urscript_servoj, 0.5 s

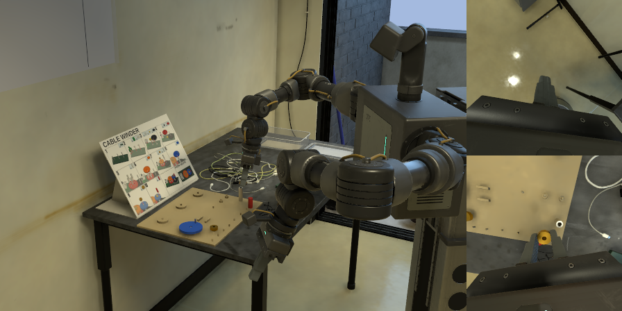R joints 86 77 -99 113 -71 -13 -44, 425 -508 104, 18 -3 -98, -21 -98 0, 25. L joints 104 47 -105 129 -76 -20 -9, 507 291 202, 42 0 -91, 0 -100 0, 0. Torso joints 711. Base. Camera 699 1454 925, -11 -93 -34, -99 12 0
servoj([1.5041, 1.3516, -1.7290, 1.9764, -1.2371, -0.2346, -0.7675]) # right
rq_move(197) # right
servoj([1.8121, 0.8153, -1.8363, 2.2479, -1.3335, -0.3545, -0.1624]) # left
rq_move(255) # left
set_torso([0.711])
set_base([0.000, 0.000, 0.0000])

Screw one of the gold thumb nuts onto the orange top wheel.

servoj([1.5014, 1.6827, -1.6702, 2.0430, -1.2759, -0.1534, -1.0227]) # right
rq_move(254) # right
servoj([1.8123, 0.8150, -1.8366, 2.2485, -1.3342, -0.3551, -0.1612]) # left
set_base([0.000, 0.000, -0.0002])
